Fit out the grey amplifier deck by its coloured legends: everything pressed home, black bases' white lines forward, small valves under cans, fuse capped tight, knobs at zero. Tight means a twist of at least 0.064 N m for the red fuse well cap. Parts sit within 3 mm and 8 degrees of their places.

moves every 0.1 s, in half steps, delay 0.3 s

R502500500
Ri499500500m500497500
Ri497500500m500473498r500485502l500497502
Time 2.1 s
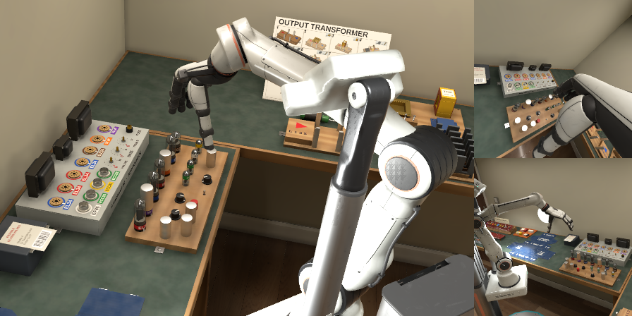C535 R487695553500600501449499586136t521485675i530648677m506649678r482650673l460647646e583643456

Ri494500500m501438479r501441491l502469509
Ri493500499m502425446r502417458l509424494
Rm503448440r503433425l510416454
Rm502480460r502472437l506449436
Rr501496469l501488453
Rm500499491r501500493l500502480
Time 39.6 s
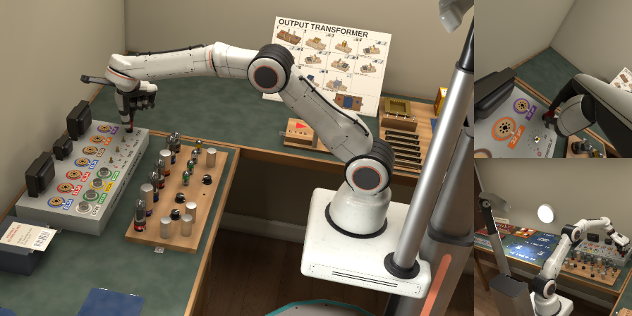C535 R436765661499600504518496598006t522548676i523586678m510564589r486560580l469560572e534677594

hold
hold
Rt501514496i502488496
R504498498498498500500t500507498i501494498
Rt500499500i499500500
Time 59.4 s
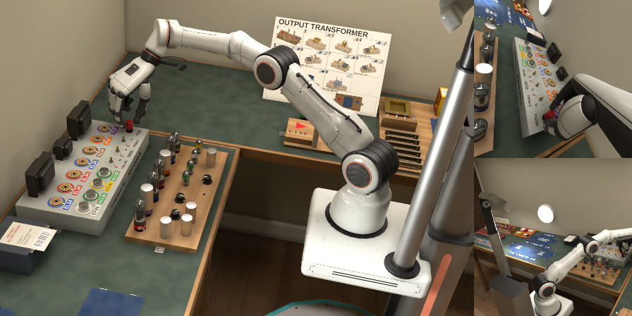C535 R436766661496600497423495437014t522541676i522591678m509562605r486557594l469555584e541691623

R502498498500514500500t500504500i500499500
R502498498502526500500t500504500
R502498498502544500500t501502500i501495499
R502498498500558502500t501506498i502489497m500500497r500501497l501500498
R502496498502566502500t501512496i502484495m500499495r500500496l501501496
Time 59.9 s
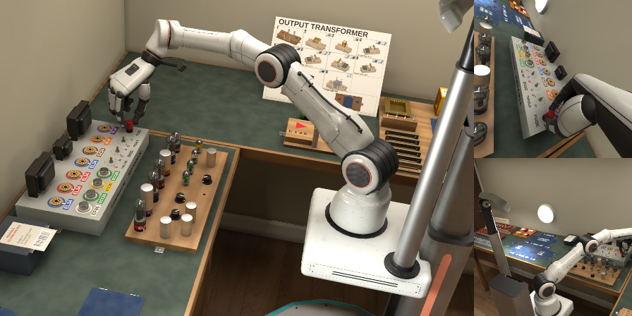C535 R436766661496600497419495441007t521546677i522586679m509562605r486557594l469555584e542688622

R504496498502566500500t501514496i502484495r500500496
R504496497502560500500i502484495m500500495r500500496l501501496
R504496498504554500500m500500495r500500496l501501497
R502496498504548500500m500500496r500501496l501501497
R502496498502542500500m500500496r500501496l500501497
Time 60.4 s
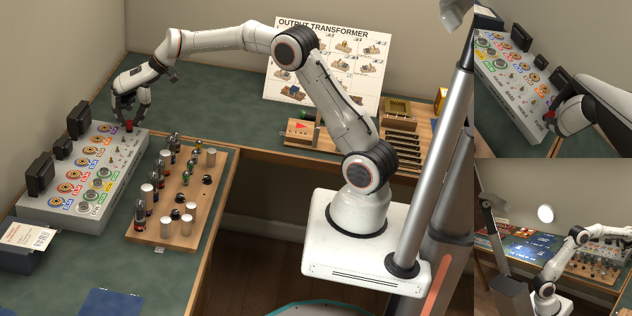C535 R436766661496600499401495490004t521548676i522585678m509561601r486557590l470556581e550670612

R504496498502538500500m500500496r500501496l500501497
R504496498502536498500m500500496r500501496l500501497
R502496498502532498500m500501496l500501497
R502496498502532498500r499502498
R504496497502532498500m500501498r499502498
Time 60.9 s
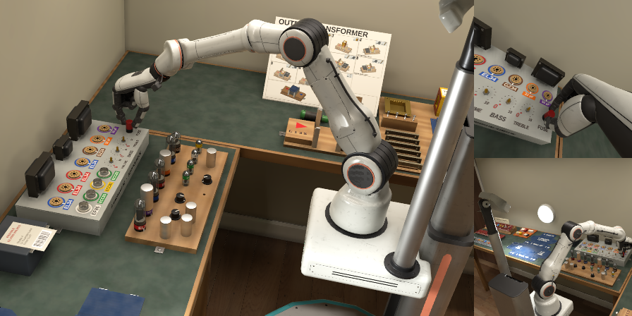C535 R436766661495600501406495535004t521548676i522585678m510562594r486558583l470558575e553662603

R502496496502534498500m500501498
R502498498502536498500
R502498498502542498500
R502498496502550498500
R502498498502558498500
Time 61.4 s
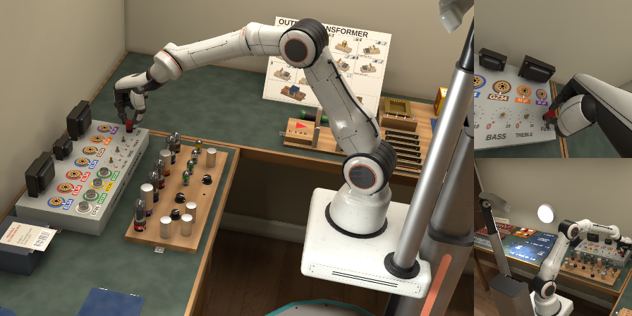C535 R436766661496600502422495562005t521548676i522585679m510563590r486560580l469559572e552661599

R502496498502564498500
R502496498502568498500
R502498498500570498500
R502498496500570496500
R502496498500566496500
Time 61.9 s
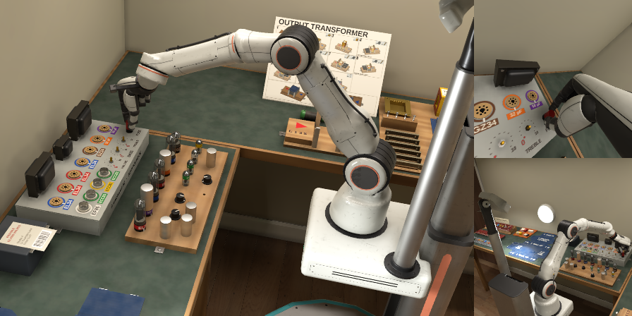C535 R436766661497600503460495592005t522548676i522585679m510564589r486560580l469559572e546665595

R502498498500564496500
R504498497500548498500
R504498497500530498500
R504498497500516498500
Rt504514496r500501499
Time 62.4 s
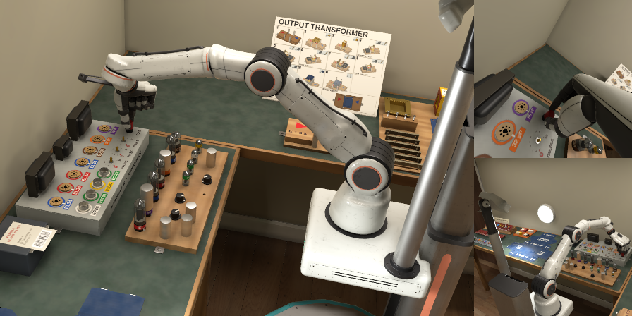C535 R436766661500600504524496597006t520547676i522585678m510564589r486560580l469559572e531682594

hold
hold
Rt503510497i502489496
Rt501503499i501497499
R504498497500498500500t500499500i500501500
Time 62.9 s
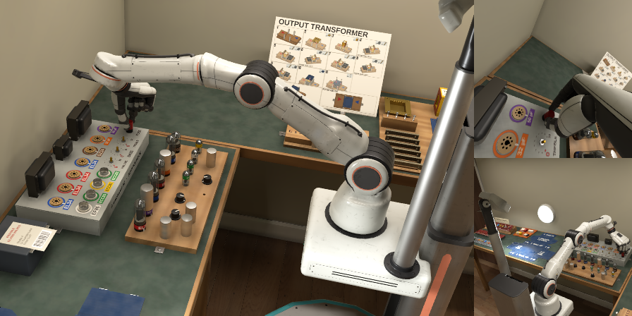C535 R436766661501600505537495593006t520547676i523585678m510564589r486561579l469559572e526690595

R504498497500494500500t500499500i499501500
R502498496500486500500t500498500i499501500
R502498498500476500500t500497500i500502500
R502496500500460500500t500494500i499506499m500500503r500499502l500499502
R502498500500446500500t501493500i499510499m500499507r500498506l500498505
R504496498500440500500i499507499m500496508r500498505
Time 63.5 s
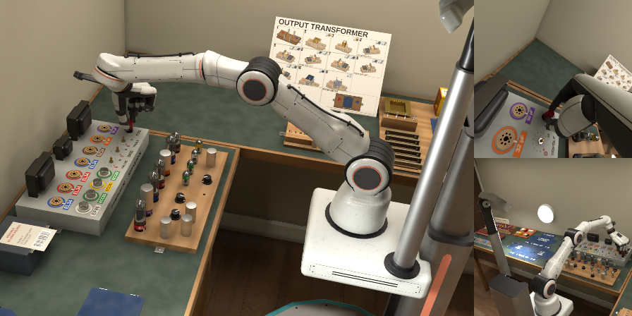C535 R436766660500600505530495595010t520545676i522588679m510564589r486561579l469559572e528687595

R504496498500436502500i500502500m499499509r500498509l501498507
R504496500500436502500t501499500m499501506l501500505
R504496500500438502500m499501506r500499506l500501504
R502496500500448504500m500500503r500500503l501500502
R502496500500462504500m500500503r500500502l501499502
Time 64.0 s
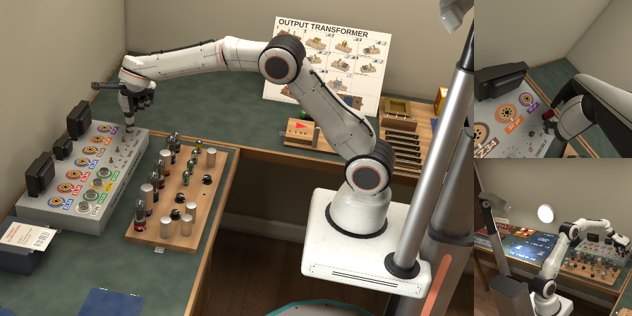C535 R436766660499600505472495596020t521538676i522597678m509562600r486557590l469556581e542668594

R502496502500480502500m500500502
R502496500500494502500r500500501l500499502
hold
Rm500501501
Rt500502500i500498500
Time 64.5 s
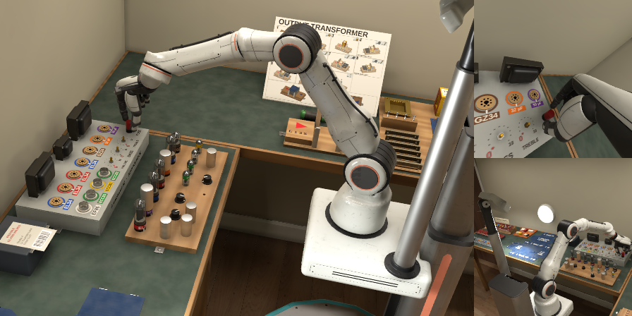C535 R436765661497600504445495584020t521538676i522596678m509561604r486557593l470556583e548663595

Rt500504500i500496500
R502498500i500496500
R502498500500502500500t500503500i500496500
Rt500503500i500496500
R502498500500502500500t500503500i500495500
R502498500t500503500i500495500
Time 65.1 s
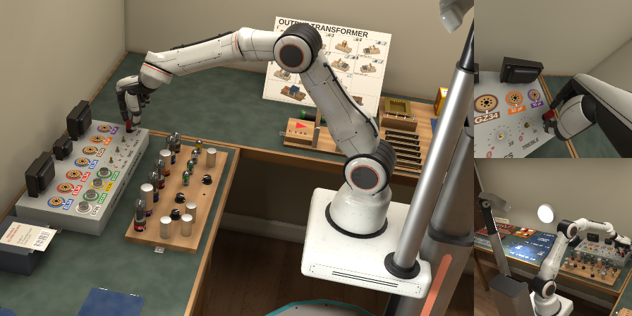C535 R436765661497600504446495584015t521541676i522593678m509562605r486557594l469555585e548663595

R502498498500502500500t500503500i500495500
R502498498500504500500t499503500i500495500
R502498498500516500500t500503500i500500499
R502500498500530500500t500504500i500500499
R500500498500546500500t500503499i501493498m500500499r500500499l501500499
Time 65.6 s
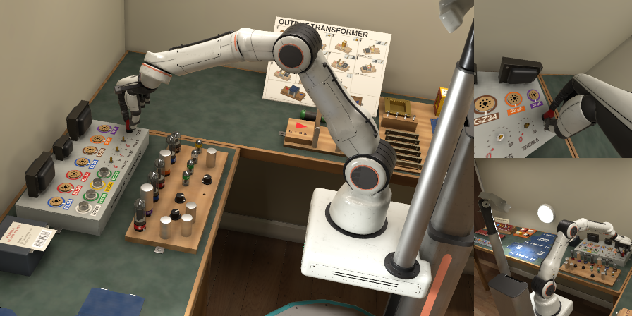C535 R436765661497600504447495585008t522545676i522587678m509562605r486557594l469555585e548663595

R500498498500558500500t501508497i502486497m500500496r500500496l501501497
R500498498500562498500t502514495i503480494m500499495l501501496
R500500498500562498500t504516495m500500495r500500496l501501496
R500500496500562498500m500500495r500500496l501501496
R502498496500558498500m500500496r500500496
